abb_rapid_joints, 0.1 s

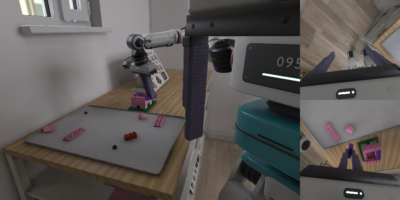R joints 63 116 -64 115 -81 102 -11, 175 -553 105, -27 -5 -96, 21 -98 0, 15. L joints 113 27 -81 91 -68 108 -111, 428 104 263, 0 0 -100, 0 -100 0, 128. Torso joints 280. Base. Camera 582 201 386, -44 -83 -34, -88 48 -3
T_ROB_R: MoveAbsJ [62.6,116.5,-63.6,115.4,-81.5,102.2,-10.8], vmax, fine, tool0;
T_ROB_R: g_MoveTo 14.5;
T_ROB_L: MoveAbsJ [113.3,26.6,-81.0,90.7,-67.9,108.2,-110.5], vmax, fine, tool0;
T_ROB_L: g_MoveTo 128.0;
Set_torso [280.1];
Set_base [0.0,0.0,0.0];

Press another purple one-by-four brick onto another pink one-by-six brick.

T_ROB_R: MoveAbsJ [60.8,119.4,-64.2,110.6,-84.8,99.2,-29.4], vmax, fine, tool0;
T_ROB_R: g_MoveTo 0.5;
